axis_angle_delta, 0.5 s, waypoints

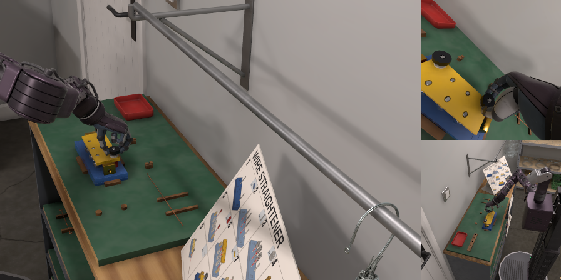R 409 -231 86, -1 0 -100, 100 -3 -1, 21, tips 12 23 104, 20 57 105, 5 57 104, -9 36 47, -18 35 43. Base. Camera -47 -1505 841, 44 76 -47, 87 -48 3

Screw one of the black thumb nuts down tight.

position: 0.1 0.1 0.0; rotation: -0.01 -0.01 -1.00 22.7; gripper: 0.7; thumb: 0.5 1.7 -0.5; index: -0.1 -0.9 -0.2; middle: 0.0 -0.7 -0.2; ring: 0.0 0.0 0.0; little: 0.0 0.0 0.0
base: 0.0 0.0 0.0
